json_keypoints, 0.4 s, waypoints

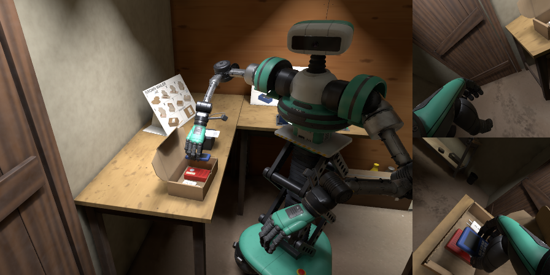R 421 -274 914, 6 -5 -100, 80 60 2, 43, tips 14 11 125, 21 69 126, 4 69 126, -13 69 122, -28 65 109. L 556 283 951, 8 -4 -100, -85 52 -9, 59, tips 15 -10 124, 21 -84 125, 4 -84 125, -13 -84 122, -28 -86 109. Base. Camera 1051 601 1572, -54 -70 -46, -79 62 -1
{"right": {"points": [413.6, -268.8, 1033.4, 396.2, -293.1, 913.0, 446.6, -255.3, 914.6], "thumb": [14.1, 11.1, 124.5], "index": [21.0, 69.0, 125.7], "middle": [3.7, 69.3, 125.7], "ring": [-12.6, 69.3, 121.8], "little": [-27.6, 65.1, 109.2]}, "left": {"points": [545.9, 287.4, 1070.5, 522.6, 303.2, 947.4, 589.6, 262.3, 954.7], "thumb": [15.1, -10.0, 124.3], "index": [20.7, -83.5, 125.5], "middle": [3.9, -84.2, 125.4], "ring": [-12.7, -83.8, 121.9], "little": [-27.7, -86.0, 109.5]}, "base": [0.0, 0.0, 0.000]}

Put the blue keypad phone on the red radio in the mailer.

{"right": {"points": [425.8, -257.8, 977.3, 414.7, -278.5, 857.1, 454.1, -249.7, 858.5], "thumb": [13.3, 29.2, 122.5], "index": [20.8, 59.8, 123.7], "middle": [3.9, 63.8, 124.3], "ring": [-12.3, 67.0, 121.6], "little": [-27.7, 65.4, 109.2]}, "left": {"points": [546.1, 287.1, 1069.9, 522.6, 302.8, 946.7, 589.9, 261.8, 954.1], "thumb": [15.1, -10.2, 124.7], "index": [20.5, -83.4, 125.4], "middle": [3.9, -84.4, 125.2], "little": [-27.7, -85.9, 109.5]}, "base": [-0.1, 0.0, 0.001]}
